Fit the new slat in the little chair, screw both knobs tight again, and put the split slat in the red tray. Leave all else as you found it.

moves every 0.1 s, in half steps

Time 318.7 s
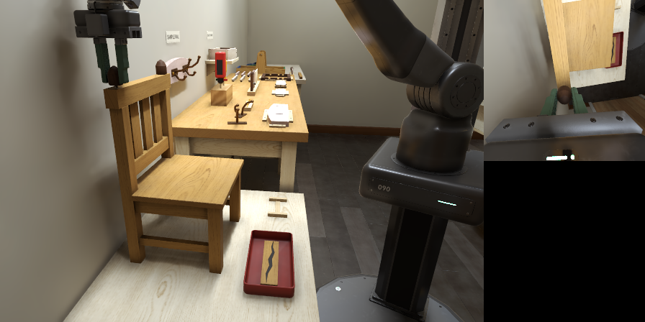C521 R436523419500600500598500480026e529463422

R504502501500478500500
hold
hold
R503500500500544500500
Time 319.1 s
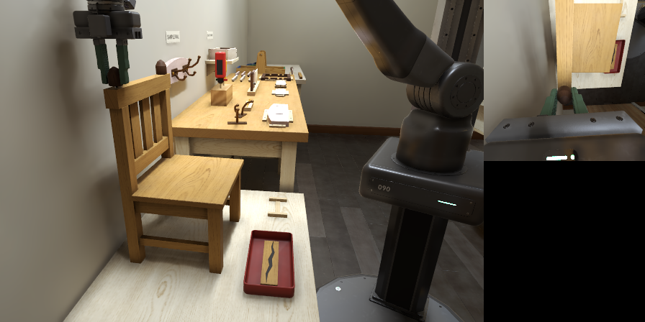C521 R436524419500600500600500493026e529462422

R503500500500590500500
R503500500500612500500
R503500500500614500500
R503500500500614500500
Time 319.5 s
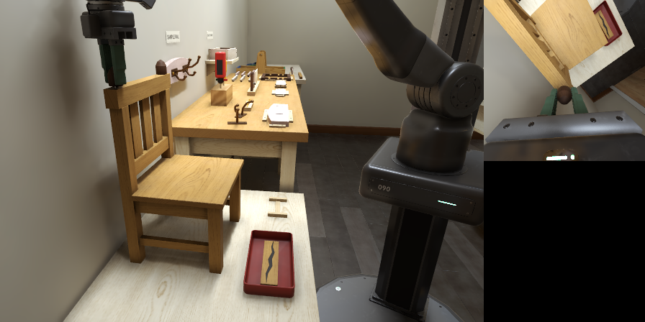C521 R436524419500600500576500435026e529463422

R504500501500614500500
R504500501500614500500
R504500501500614500500
R504500501500614500500
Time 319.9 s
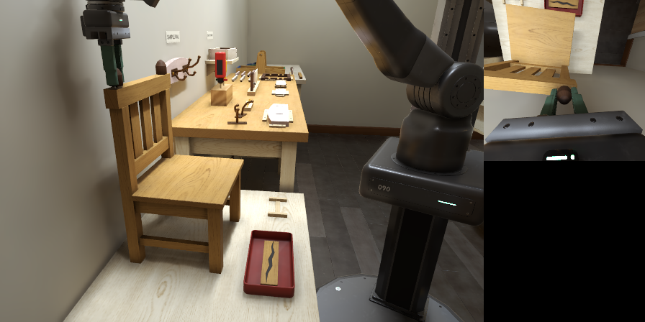C521 R436524419500600500504500400026e529462422

R504500501500614500500
R504500501500614500500
R504500501500616500500
R504500501500616500500
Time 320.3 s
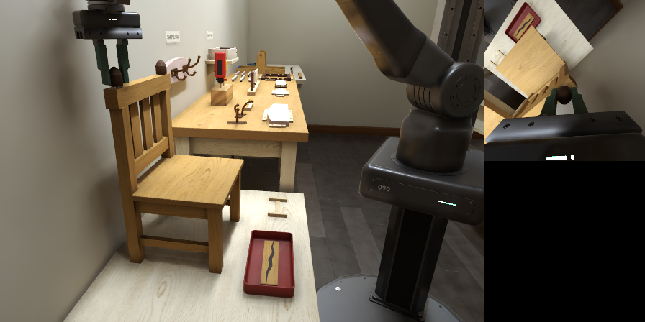C521 R436524419500600500421500438026e529462422

R504500501500614500500
R504500501500614500500
R504500501500606500510
R504500501500566500507
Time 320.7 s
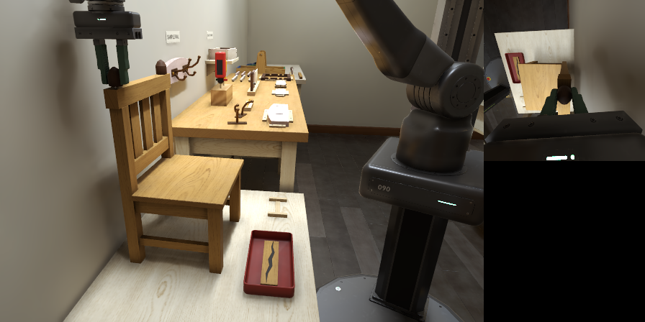C521 R436524419500600500401500515026e529462422

R504500501500516500500
R503498500500458500500
R501496501500414500500
R501498501500392500500
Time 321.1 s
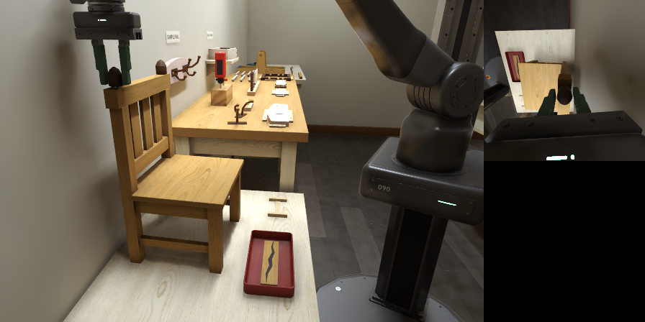C521 R436524419500600500400500494033e529463422

R504498501500386500500
R504498501500386500500
R503496500500386500500
R503498500500386500500
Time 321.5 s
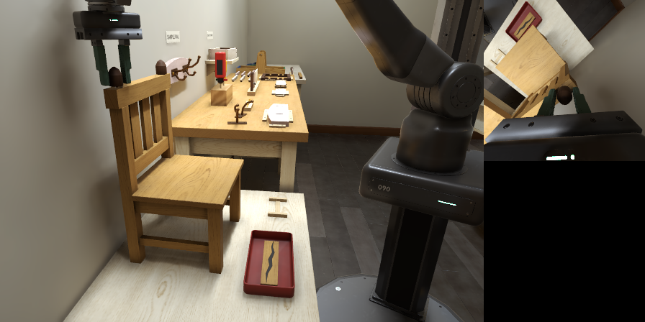C521 R436524419500600500437500422033e528463422

R503498500500386500500
R504498501500386500500
R504498501500386500500
R503498500500386500500
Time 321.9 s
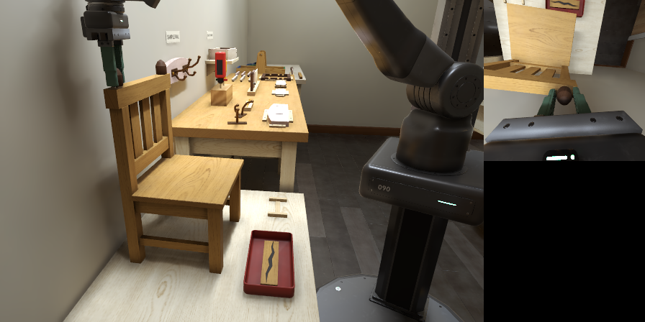C521 R436524419500600500516500401033e529462422

R501498501500386500500
R501498501500386500500
R504498501500386500500
R504498501500386500500
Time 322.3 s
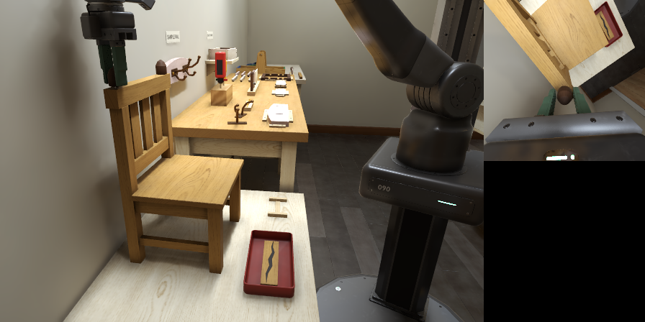C521 R436524419500600500584500445033e529463422

R503498500500394500486
R503498500500432500500
R503498500500482500500
R504496501499542501500
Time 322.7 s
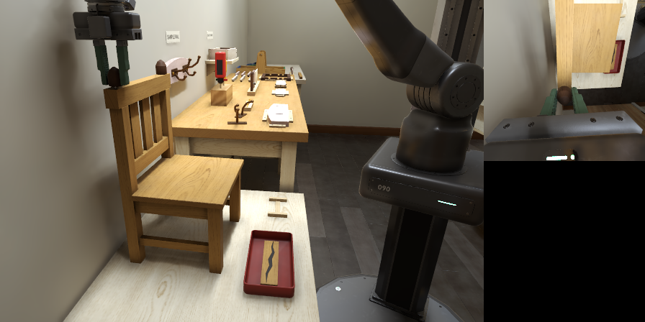C521 R436524419500600500600500491027e528463422

R504496501499588501500
R504496501500610500500
R504496501500616500490
R504496501500614500500
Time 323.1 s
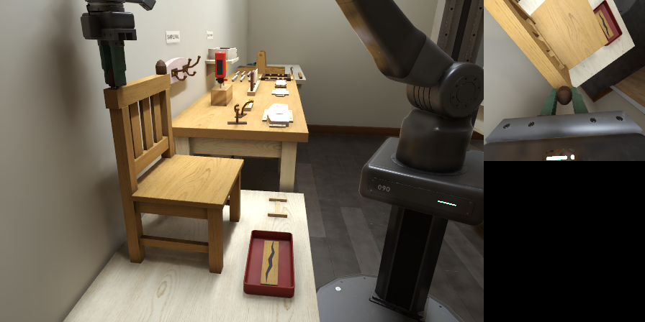C521 R436524419500600500576500435027e529462422

R504496501500614500500
R504496501500614500500
R504496501500614500500
R504496501500614500500
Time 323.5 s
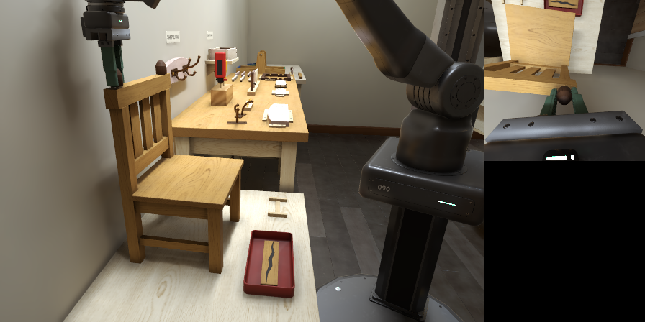C521 R436524419500600500493500400027e529462422

R504496501500614500500
R504496501500614500500
R504496501500614500500
R504496501500614500500
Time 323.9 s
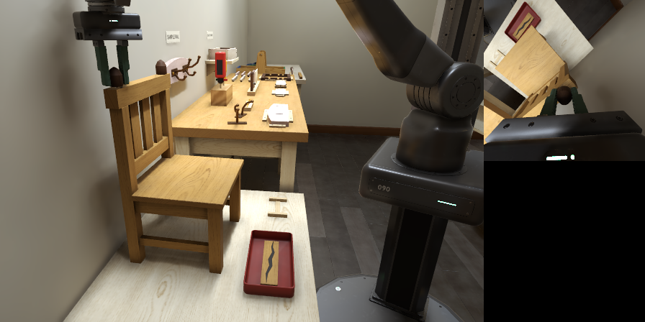C521 R436524419500600500428500430027e529462422

R504496501500614500500
R504496501500616500500
R503496500500608500510
R503496500500566500507
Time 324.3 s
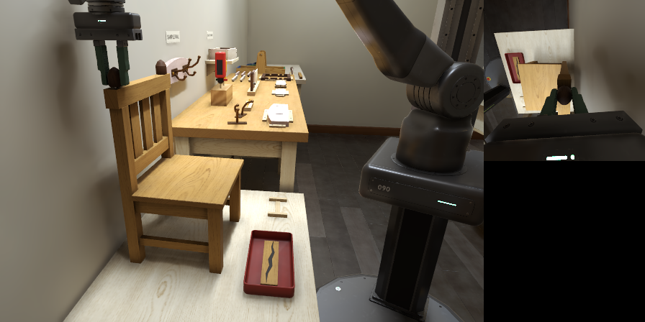C521 R436524419500600500400500507027e529462422

R504498501500516500500
R504498501500458500500
R504498501500412500500
R503498500500390500500
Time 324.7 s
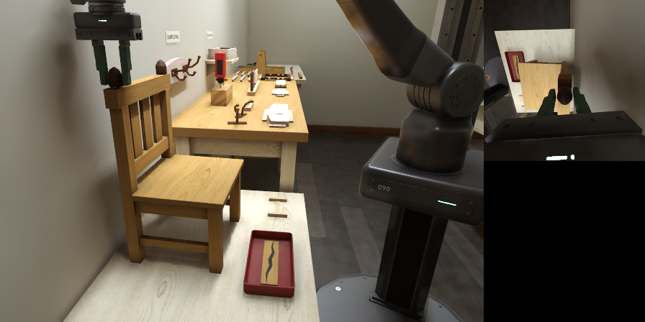C521 R436524419500600500400500494034e529462422

R503498500500386500500
R503498500500386500500
R503498500500386500500
R501498501500386500500
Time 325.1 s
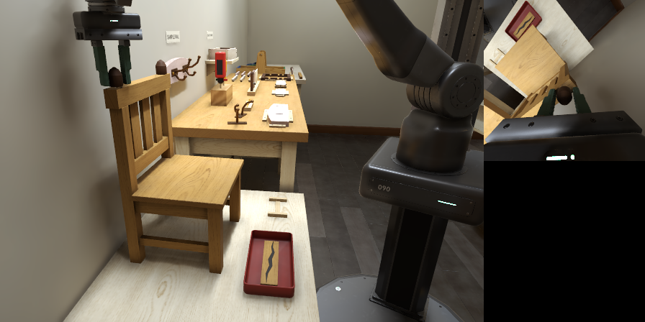C521 R436524419500600500438500422034e529462422

R503498503500386500500
R504498501500386500500
R503498500500386500500
R503498500500386500500
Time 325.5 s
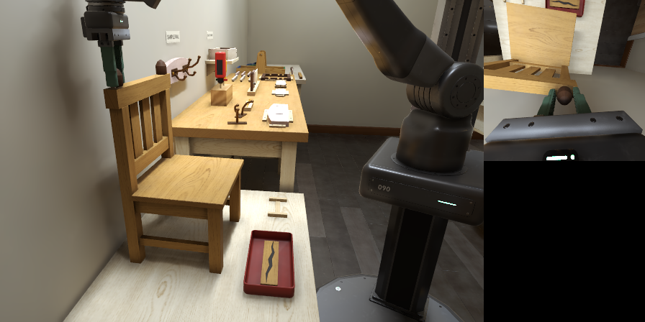C521 R436524419500600500506500400034e529462422

R503498500500386500500
R504498501500386500500
R504498501500386500500
R504498501500386500500
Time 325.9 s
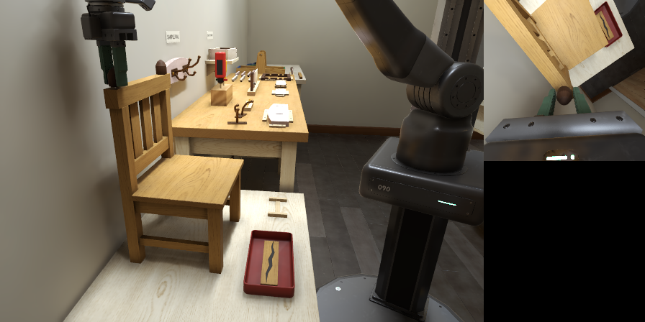C521 R436524419500600500584500446034e529463422

R503496500500394500485
R503496500500434500500
hold
hold
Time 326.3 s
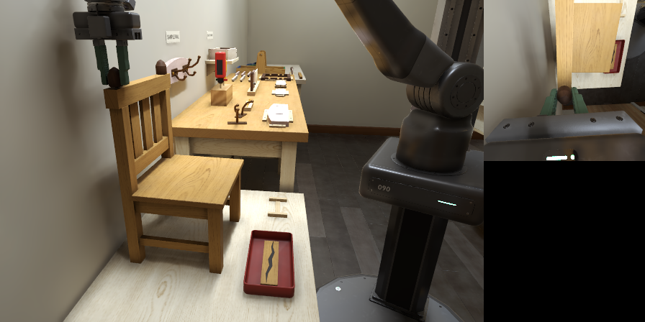C521 R436524419500600500600500493027e528463422

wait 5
R503498503
hold
hold
R503498503500544500500
R503498503500590500500
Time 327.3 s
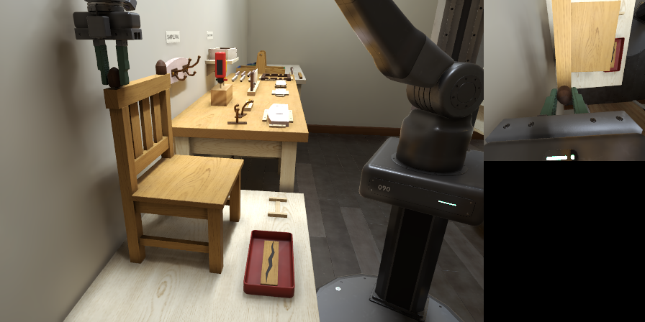C521 R436524419501600500598499481027e528463422

R503498503500612500500
R503498503501616501500
R506498503501616501500
R506498503500616500500
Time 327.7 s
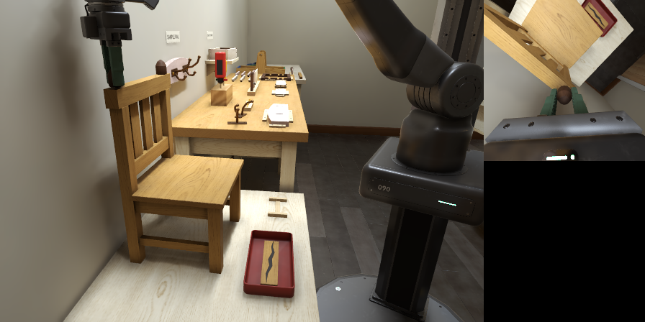C521 R436524419500600500553500415027e529462422

R506498503500616500500
R504498504500616500500
R506498503500614500500
R504498501500614500500
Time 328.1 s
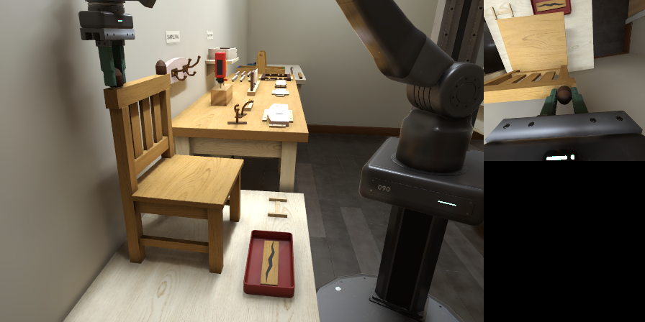C521 R436524419500600500473500404027e529462422

R504498501500616500500
R504498501500616500500
R504498501500616500500
R504498501500616500500
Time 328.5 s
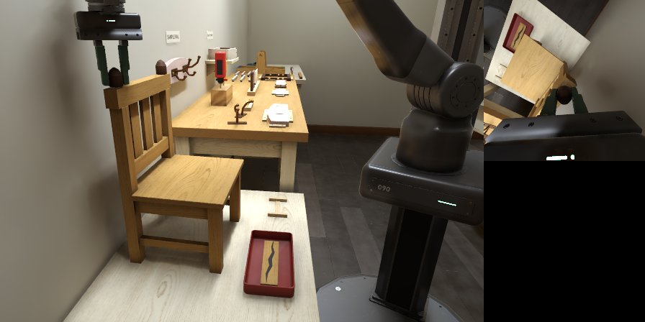C521 R436524419500600500410500456027e529462422

R504498501500616500500
R504498501500608500510
R503498503500568500507
R503498503500518500500
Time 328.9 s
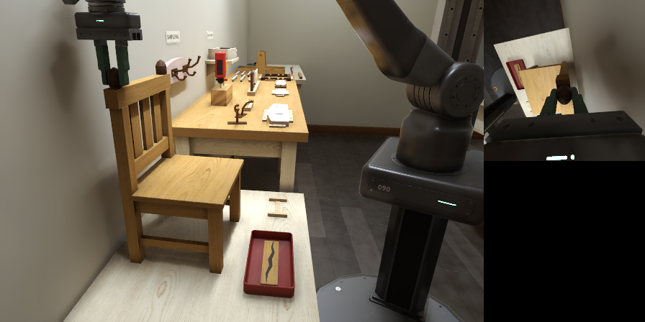C521 R436524419500600500403500524033e529462422

R504498501500458500500
R504498498500414500500
R503498500500392500500
R503498500500386500500
